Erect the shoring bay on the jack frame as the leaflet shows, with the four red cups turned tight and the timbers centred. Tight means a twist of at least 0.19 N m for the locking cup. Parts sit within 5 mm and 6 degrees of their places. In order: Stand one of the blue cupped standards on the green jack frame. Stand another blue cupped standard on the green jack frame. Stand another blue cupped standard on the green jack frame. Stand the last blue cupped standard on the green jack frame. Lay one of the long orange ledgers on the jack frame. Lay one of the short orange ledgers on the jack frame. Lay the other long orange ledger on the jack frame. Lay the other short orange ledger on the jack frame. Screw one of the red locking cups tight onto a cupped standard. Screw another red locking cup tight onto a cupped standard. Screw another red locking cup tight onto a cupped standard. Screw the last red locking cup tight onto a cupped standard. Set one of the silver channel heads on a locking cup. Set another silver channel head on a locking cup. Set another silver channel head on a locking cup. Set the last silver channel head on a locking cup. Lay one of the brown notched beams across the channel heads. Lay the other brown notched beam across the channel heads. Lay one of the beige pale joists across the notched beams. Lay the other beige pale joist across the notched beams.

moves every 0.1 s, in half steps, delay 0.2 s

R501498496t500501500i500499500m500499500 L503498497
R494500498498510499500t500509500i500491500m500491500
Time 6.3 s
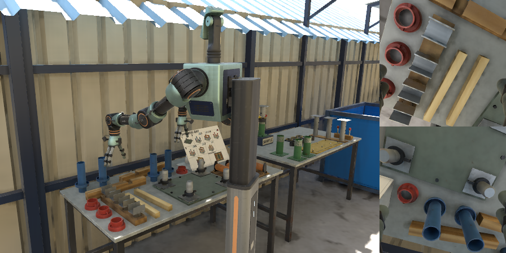C513 R487636757500600500455500410126t500425646i512574647m488574647e560593729 L395649678500600500545500589126t500575645i512426647m488426647e452575623

R485506502498526499500t500512500i500488500m500488500 L501496496
R472512505494548498500t500511500i500489500m500489500
R457518505492568500500t500508499i500490499m500490499
R446520506488582497500t500507500i500489500m500489500
R441518504487586496500t500506500i500489500m500489500
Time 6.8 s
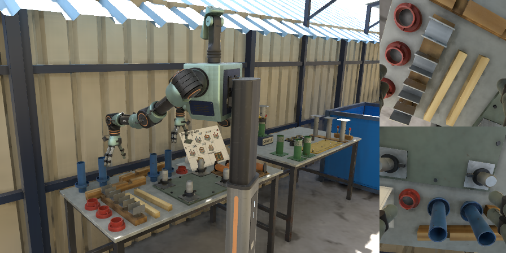C513 R483639758500600496434497425107t500437646i512561647m488561647e555595727 L395649678500600500545500589126t500575645i512426647m488426647e452575623

R439514504483588495500t500506500i500488500m500488500
R439510502481586495500t500507500i500489500m500489500
R440506500480586497500t500507500i500489500m500489500
R440504500480584499500t500508500i500495500m500495500
R442504499478582504500t500509500i500495500m500495500
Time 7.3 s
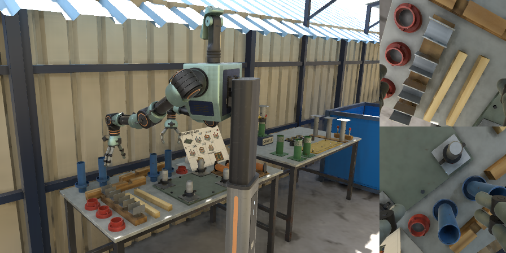C513 R466643759496598481400495497081t500447646i512545647m488545647e536596725 L395649678500600500545500590126t500575645i512426647m488426647e452575623

R442504499477582508500t500509500
R443506497478580511500t500500499i500497500m500497500
R443510497480578513500t500510499i500489499m500489499
R449516496484574514500t500502500i500498500m500498500
R454524495487568515500t500513499i500493499m500493499
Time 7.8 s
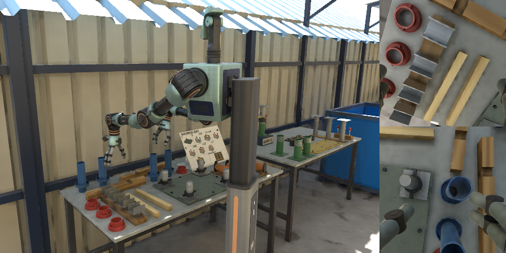C513 R449646759473592472426499567066t500456645i512539647m488539647e528593726 L395649678500600500545500590126t500575645i512426647m488426647e452575623

R466532495492550512500t500499500i500505500m500505500
R481540495495532509500t500499500
R491532495498516506500
hold
hold
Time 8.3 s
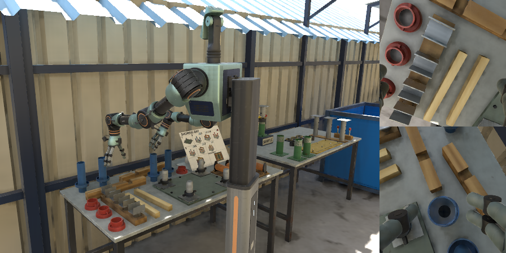C513 R439654759452586481465501594059t500461645i512537646m488537646e530597722 L395649678500600500545500589126t500575645i512426647m488426647e452575623

R502496499
hold
R503506497
R504522495
R504542495
R504558495502500501500t500501500i500499500m500499500
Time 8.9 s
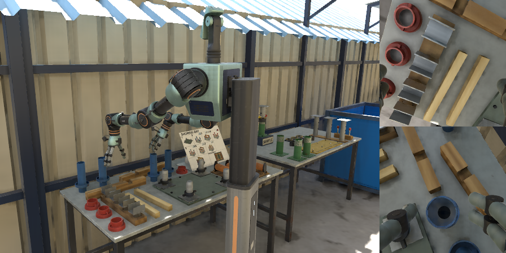C513 R439657759451585482466500594061t500460645i512539646m488539646e530597721 L395649678500600500545500590126t500575645i512426647m488426647e452575623

R502558494t500505500i500495500m500495500
R502548494
R501528496t500505500i500495500m500495500
Rt500505500i500495500m500495500
Rt500505500i500495500m500495500
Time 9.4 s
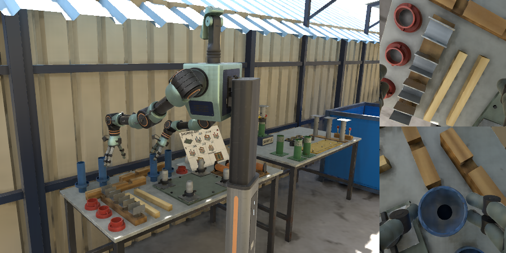C513 R439671758451585482465500594054t500464645i512535646m488535646e526597719 L395649678500600500545500590126t500575645i512426647m488426647e452575623

R502496499t500505500i500495500m500495500
Rt500505500i500495500m500495500
Rt500501500i500495500m500500501
Rt500501500i500499500m500499500
Rt500513497i500491498m500490498
Rt500525492i500483495m500481495
R502494494t500531487i500477492m500477492
Ri500478493m500478493
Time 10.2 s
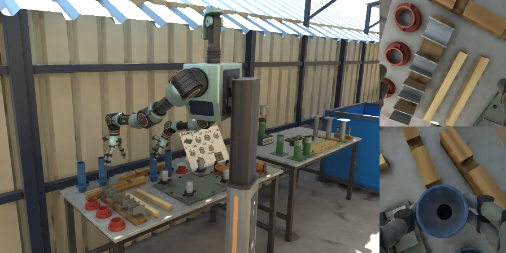C513 R439671758451585482466500594043t500469646i512529647m488529647e526597719 L395649678500600500545500590126t500575645i512426647m488426647e452575623

Rt500530487i500476492m500476492
Rt500530488
hold
R503490497
R503474497
R504454495
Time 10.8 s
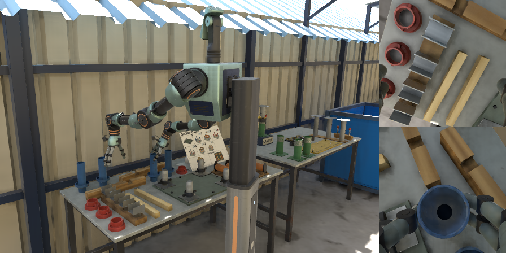C513 R439671758451585482466500594039t500472645i512528646m488529646e526598719 L395649678500600500545500590126t500575645i512426647m488426647e452575623

R508430486
R523412471
R535406458
R542408447500498500500
R546418440501498498500
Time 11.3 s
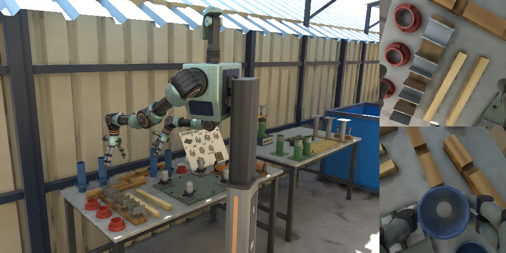C513 R441660756451586483466500594039t500472645i512528646m488529647e534600718 L395649678500600500545500590126t500575645i512426647m488426647e452575623

R546420438
R546432438501500498500
R549442437
R542464445
R533484457
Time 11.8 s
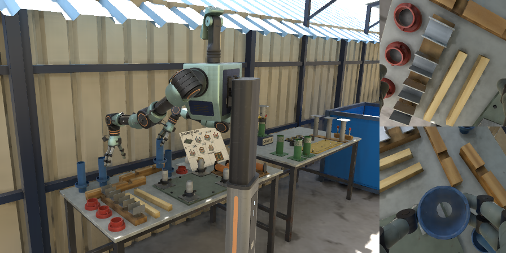C513 R453640741453587483466499594039t500472645i512528646m488529646e553602718 L395649678500600500545500590126t500575645i512426647m488426647e452575623

R520506472
R508516488
R502510494
hold
R503494497
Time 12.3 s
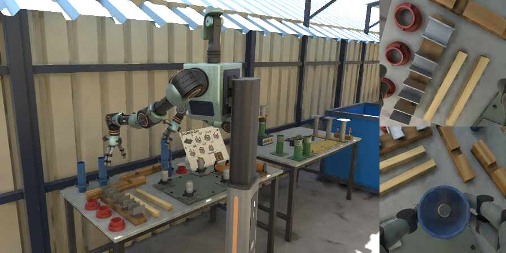C513 R460639732453587483466500594039t500472645i512528646m488529647e562602715 L395649678500600500545500589126t500575645i512426647m488426647e452575623

hold
R505494497
R504500499
R506508502
R504510499
